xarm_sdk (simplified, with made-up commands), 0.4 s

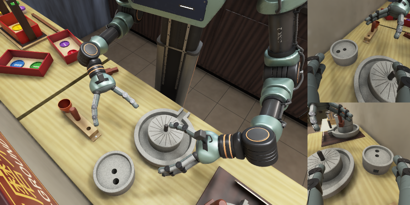R 357 -64 953, 51 74 -43, 83 -56 0, 126, tips 0 -76 146, 12 74 147, -12 74 146. L 402 155 979, 19 -83 -52, -98 -22 0, 126, tips 0 75 145, 12 -74 146, -12 -74 146. Base. Camera 616 182 1491, -54 -22 -81, -42 91 4
right.set_servo_cartesian([357.3, -63.8, 952.8, 179.6, -64.2, 56.0])
right.set_gripper_position(850)
right.move_thumb(0.0, -75.5, 145.8)
right.move_index(11.5, 74.3, 146.9)
right.move_middle(-11.5, 74.0, 146.2)
left.set_servo_cartesian([401.7, 154.7, 978.8, 179.8, -58.6, -77.1])
left.set_gripper_position(850)
left.move_thumb(0.0, 75.3, 145.2)
left.move_index(11.5, -73.8, 146.4)
left.move_middle(-11.5, -74.2, 146.4)
base.move(0.0, 0.0, 0.0)

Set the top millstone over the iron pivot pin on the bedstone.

right.set_servo_cartesian([366.5, -59.6, 948.6, 178.6, -63.5, 58.4])
right.move_thumb(0.0, -75.4, 145.5)
right.move_index(11.5, 74.2, 147.0)
right.move_middle(-11.5, 73.9, 145.7)
left.set_servo_cartesian([409.6, 148.3, 978.2, 179.8, -58.7, -78.1])
left.move_thumb(0.0, 74.9, 145.7)
left.move_index(11.5, -73.7, 146.4)
left.move_middle(-11.5, -74.1, 146.5)
